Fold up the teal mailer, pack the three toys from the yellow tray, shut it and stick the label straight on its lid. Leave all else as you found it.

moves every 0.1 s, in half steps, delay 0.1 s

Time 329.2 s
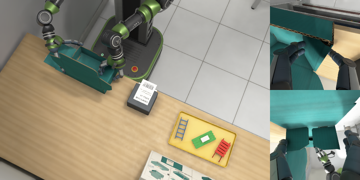C571 R428858419570561463545502589126t500415640i512583641m488584641e442807527 L475858395462589475587525458053t500536645i512467646m488465647e541807478

Li500501500
hold
Li500500501
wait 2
R500500500
R500500498 L500500500i500501500
L504502499498500500500
L506504499496498499500
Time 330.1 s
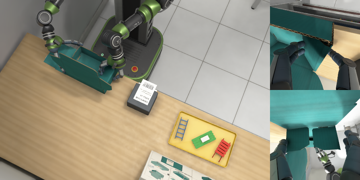C571 R427858419570561463545502589126t500415640i512583641m488584641e441807527 L475858395462589475587525458053t500536645i512466647m488465647e541807478

L510506499494498499500i500500499
L510506499492498499500
L510506499492500499500
L508508501494500499500i500503500
L504508503494500499500
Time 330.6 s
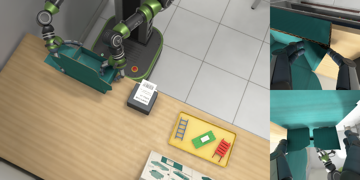C571 R427858419570561463545502589126t500415640i512583641m488584641e441807527 L477859394463588471588523458055t500536645i512463646m488465647e543807480

L500508502
L498508502496498499500i500503500
L497508504i500503500
L496508503
L496508501496500499500
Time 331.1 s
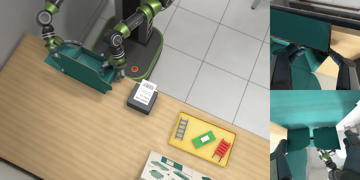C571 R427858419570561463545502589126t500415640i512583641m488584641e441807527 L477861395463587468588522458054t500536645i512465646m488465647e543807480

hold
hold
Li500503501
hold
hold
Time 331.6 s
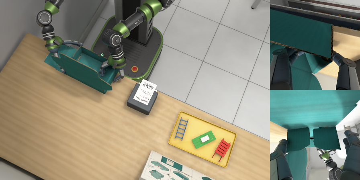C571 R427858419570561463545502589126t500415640i512583641m488584641e441807527 L476861394463587467588521457054t500536645i512465647m488465647e544807480

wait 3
L502500502
Li500502499
hold
Li500501499
hold
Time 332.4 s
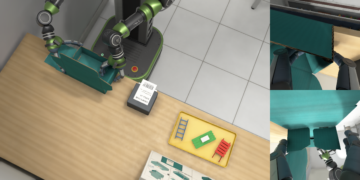C571 R427858419570561463545502589126t500415640i512583641m488584641e441807527 L476862395463587467588521457053t500536645i512466646m488465647e544807480

hold
hold
Li500501500
hold
hold
hold
hold
hold
Li500501501
hold
Li500501501
Li500501500
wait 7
Li500502499
hold
hold
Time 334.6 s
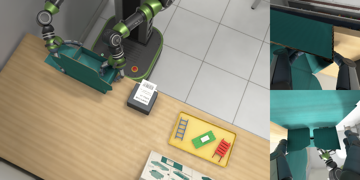C571 R427858419570561463545502589126t500415640i512583641m488584641e441807527 L476862395463587467588521457054t500536645i512465647m488465647e544807480

hold
hold
Li500501500
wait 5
Li500501501
hold
Rt500498498i500503498m500502498 Lt500497500i500500501m500504500
R498498498t500489492i500512492m500511492 L502498500t500488500m500512500
R495498493502498500500t500489492m500511492 L502496498502502500500t500493499i500506499m500505499
R493498491 L504494497t500484495i500516496m500511497
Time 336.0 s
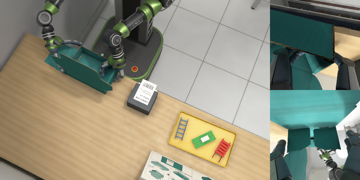C571 R427858418570561463545502589126t500407634i512591636m488591636e441807526 L476862395463587467588521457046t500530646i512465647m488470647e544807480

R493498489502496500500 L505492495502504500500t500475490i500526493m500519494
R504498488500496500500 L504492497502504500500t500473489i500525493m500521493
R516498488498496500500 L504490497t500476490i500524493m500524492
R526498487 L504492497502504500500t500480492m500521493
R530498488496498499500 L506492497t500482494i500518495m500519494
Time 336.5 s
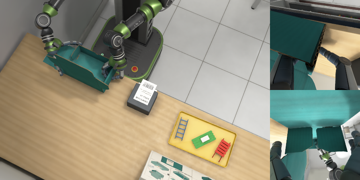C571 R428858415571561465543501590126t500404632i512595633m488594634e439807524 L477860393462588470587522455020t500517641i512480644m488481644e543807480

R521498491 L504494499t500484495i500515496m500516495
Lt500488497i500511497m500511497
R504498499 Lt500492498i500508498m500508498
Lt500497500i500504499m500504499
Lt500500501i500501500m500502500
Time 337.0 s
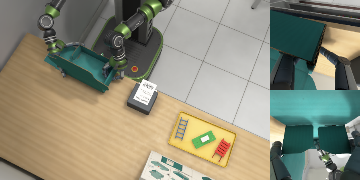C571 R431858414572560465542502590126t500404632i512595633m488594634e439807524 L477859393462588471586522455021t500518643i512480645m488480645e543807480

Lt500502501i500499500m500501500
Lt500502501i500498500m500499500
L502498502t500500501i500500501m500501500
L503496504
Lt500499500i500501500m500501500
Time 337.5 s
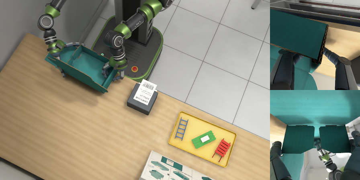C571 R431858414572560465542502591126t500404632i512595633m488594633e439807524 L478859393462588471586522455027t500522645i512478647m488479646e543807480

hold
Rm500502499
Lt500499500
Rm500501500 Li500501500
Rt500507505i500492505m500491506 L502500502t500496499i500503499m500503499
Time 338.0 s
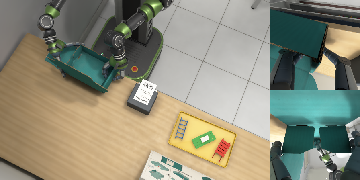C571 R431858414572560465542502591126t500404632i512595633m488596633e439807524 L478859393462588471586522455028t500523646i512477647m488479646e543807480

Rt500511508i500488508m500488508 L502504500t500491497i500506498m500507498
Rt500508506 L502508500t500485495i500511497m500511497
R502500502t500502501i500498501m500503498 L502510500t500485494
Rt500504502i500499500m500500499 L502508500t500486495i500508498m500509497
Rt500510505i500495502m500496502 L502506500500502500500m500509497
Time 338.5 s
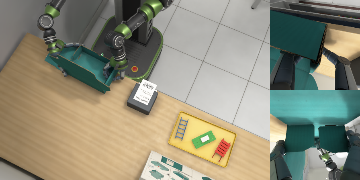C571 R431858414572560465542503591126t500410636i512586639m488592635e439807524 L478861393462588471586522455021t500520644i512481645m488482646e543807480

R502500502t500514507i500490505m500492505
Ri500489505 Li500508498
Rt500512506i500487506m500489505
R502502502i500487506m500490504
L502500502
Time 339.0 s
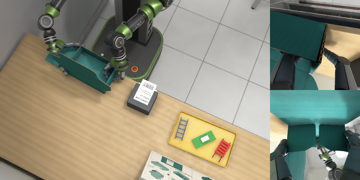C571 R431858414572560465542503591126t500417640i512582641m488587638e440807524 L478861393462588471586522454021t500520644i512482646m488482645e543807480

Ri500488505
hold
Rm500492504
R502500500
hold
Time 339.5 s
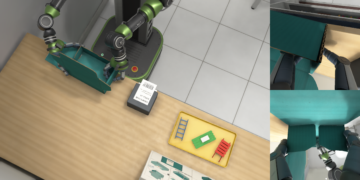C571 R431858414572560465542503591126t500418641i512580642m488587638e439807524 L479861393462588471586522454021t500520644i512482646m488482645e544807481

hold
Rt500507504m500490505 L502498500t500483494i500510497m500512496
Lt500474487i500518493m500519492
Rt500507503i500491504m500489505 Lt500471485i500520492m500522491
Rt500508504m500488506 L502500500498498500500t500471485i500521492
Rt500512505i500488505m500483508 Lm500522491
R504500501500502500500 L502500500
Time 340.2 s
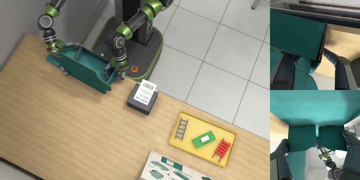C571 R430858414572560465542503591126t500419641i512576644m488586639e439807524 L479862393462588470586522454019t500519644i512483645m488483645e544807481

R504500501 L500500500498500500500t500471485
Ri500492503m500483507 L500500500
L502500500498500500500
L502500500
hold
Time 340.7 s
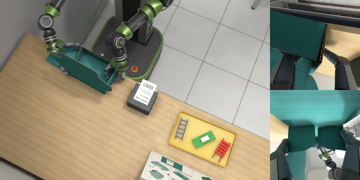C571 R431858414571560465542503591126t500419642i512574645m488584640e440807524 L479862392462587469586521454019t500519644i512483645m488483645e544806481

hold
L502496498508500515500
Rt500511505i500494503m500482508 L503494496518502531500
L505492495525504540500
L503492494522504535500
L500494498506502513500t500473487i500518492m500523490
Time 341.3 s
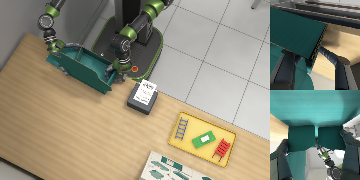C571 R430858414571560465542503590126t500419642i512573646m488584640e440807524 L480861391448583479581539456015t500516643i512485645m488483646e543806482

Rt500510505i500497501m500484507 L498498502491500489500
Rt500509504i500499500m500486506 L495500505480500469500
Rt500508504m500487506 L495502505476498465500
Rt500506503i500501499m500490504 L496502503481498473500
Rt500505502i500503499m500493503
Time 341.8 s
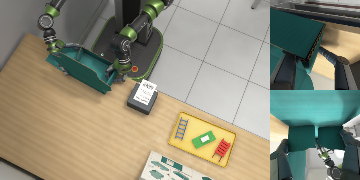C571 R430858414571560464543503590126t500419642i512573646m488585640e440807524 L480861391458586472584526452012t500516643i512487645m488486644e544806481

Rt500504502i500504499m500495503 L500500502
Rt500503502i500504499m500496502 L500498502500500498500i500514494m500518492
hold
Rt500506503i500498501m500492504
Rt500509503i500496501m500491504
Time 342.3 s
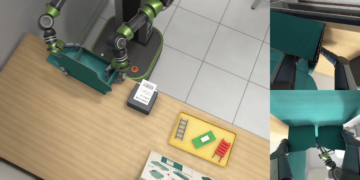C571 R431858414571560464543503590126t500418642i512577645m488586640e440807524 L480862391461587470585521452012t500516643i512488644m488487644e544806481

Rt500506503i500498501m500492504
Rt500504502i500500499m500494503 L500498502500500502500
Rt500506503i500498501m500490505 L502498500508502515500
Rt500511505i500494502m500487506 L504496499518504529500
Rt500510504 L505494495525504540500
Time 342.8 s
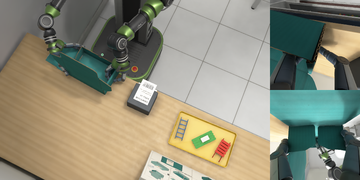C571 R431858414571560464543503590126t500419642i512576645m488585640e440807524 L480862391455585474583529453011t500516643i512488644m488487644e544806482

Ri500495502m500487506 L505494495527504542500
Rt500508504i500497502m500488506 L503494496
Rt500506503i500499501m500490505 L498496498505502511500t500478488i500510495m500520490
Rt500505503i500501500m500492504 L496498501491500489500
Rm500493503 L494500503481500473500
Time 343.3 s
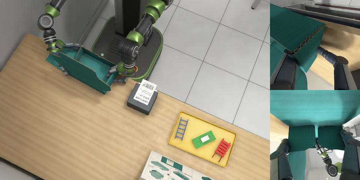C571 R430858414571560464543503590126t500419642i512574646m488585640e440807524 L480861390442580483577546455005t500512641i512491643m488487644e543806482

Rt500505502i500502499m500494503 L495500505476500465500
Rt500505502i500502499m500495502 L496500503474500464500t500478489i500510496m500521491
Rt500504502i500502499 L496500503481500475500
Ri500502499m500496502 L498500502490500487500
Rt500506503i500499500m500492504 Lt500477488i500511496m500518492
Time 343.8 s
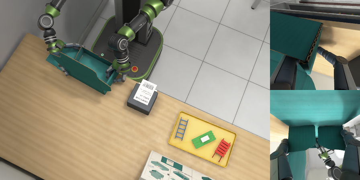C571 R431858414571560464543503590126t500418642i512576645m488585640e440807524 L480862390460587471584521450004t500512642i512492643m488490643e544806481

Rt500508504i500497501m500491505
Rt500507503i500498501m500492504
Rt500505502i500499500m500494503 Lt500476487m500518492
Rt500501501i500501500m500498501
Rt500499499i500501499m500501499
Rt500498498i500503498m500502498
Rt500497498i500504497m500503497
Rt500496498i500506497m500505497 Lt500476487m500520491
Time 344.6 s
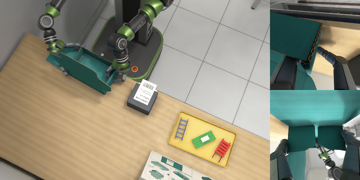C571 R431858414571560464543503590126t500416640i512577644m488587638e440807524 L480862390461587470584521450004t500511642i512492643m488490644e544806481

Rt500487490i500517488m500512492
Rt500484488i500518489m500512493 L500498502
Rt500490492i500514491m500506496 Li500513495
Rm500500499
hold
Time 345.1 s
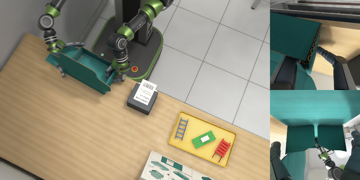C571 R431858414571560464543503590126t500403631i512596632m488597632e440807524 L480862390461587470584521450004t500511642i512491644m488489644e544806481

hold
R500498502
R497494506t500499500
R491488509498502502500
R475470523495504505500
R459450537493506509500
